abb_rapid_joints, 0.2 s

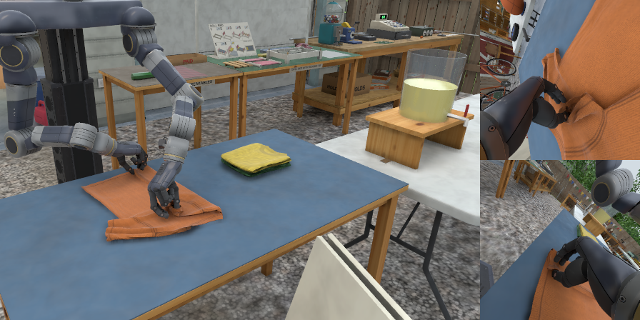R joints -52 -5 34 105 54 -81 -70, 308 32 24, 0 31 -95, 0 95 31, 16, tips 15 31 125, 24 62 125, 6 63 125, -10 40 65, -21 39 58. L joints 3 57 -59 48 63 -58 -68, 613 -37 26, 34 12 -93, 3 99 14, 22, tips 14 -27 125, 24 -61 125, 7 -67 127, -10 -41 64, -21 -39 59. Torso joints 566. Base. Camera 1480 -600 639, -66 63 -41, 68 73 3
T_ROB_R: MoveAbsJ [-52.1,-4.6,33.7,105.2,54.2,-81.3,-69.8], vmax, fine, tool0;
T_ROB_R: g_MoveTo 16.3;
T_ROB_R: Set_thumb [14.7,30.8,124.7];
T_ROB_R: Set_index [23.9,61.8,125.2];
T_ROB_R: Set_middle [6.4,62.6,125.4];
T_ROB_R: Set_ring [-10.0,40.4,64.5];
T_ROB_R: Set_little [-21.3,38.9,58.3];
T_ROB_L: MoveAbsJ [3.0,57.4,-58.6,48.5,62.8,-58.2,-68.2], vmax, fine, tool0;
T_ROB_L: g_MoveTo 22.1;
T_ROB_L: Set_thumb [14.2,-26.8,125.2];
T_ROB_L: Set_index [23.6,-60.7,124.9];
T_ROB_L: Set_middle [7.2,-67.0,126.7];
T_ROB_L: Set_ring [-9.7,-40.7,63.6];
T_ROB_L: Set_little [-21.5,-39.1,58.9];
Set_torso [565.8];
Set_base [0.0,0.0,0.0];

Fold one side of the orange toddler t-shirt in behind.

T_ROB_R: MoveAbsJ [-52.0,-4.7,33.8,105.3,54.3,-81.4,-69.8], vmax, fine, tool0;
T_ROB_R: g_MoveTo 20.5;
T_ROB_R: Set_thumb [14.4,28.2,124.8];
T_ROB_R: Set_index [24.1,63.4,125.2];
T_ROB_R: Set_middle [6.7,64.1,125.7];
T_ROB_R: Set_ring [-10.0,39.9,65.9];
T_ROB_R: Set_little [-21.3,38.9,59.7];
T_ROB_L: MoveAbsJ [2.9,57.4,-58.6,48.3,62.8,-58.1,-68.2], vmax, fine, tool0;
T_ROB_L: g_MoveTo 21.2;
T_ROB_L: Set_thumb [14.4,-27.8,124.8];
T_ROB_L: Set_index [23.7,-64.0,125.2];
T_ROB_L: Set_middle [6.3,-65.4,125.9];
T_ROB_L: Set_ring [-9.7,-40.7,64.7];
T_ROB_L: Set_little [-21.0,-39.3,58.9];
Set_base [0.1,0.0,0.0];
